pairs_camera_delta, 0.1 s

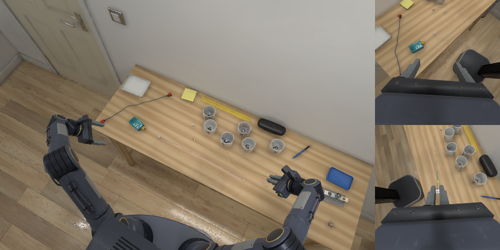R 360 233 1246, -41 -2 91, 67 -68 29, 9. L -408 44 1388, 63 20 75, 23 88 -42, 88. Camera 1502, -4 -42 -91

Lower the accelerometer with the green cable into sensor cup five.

R: position x=-4 y=-30 z=-38 rotation rx=+0.5 ry=-0.4 rz=+1.2 grip=-3 | L: position x=+0 y=+0 z=+0
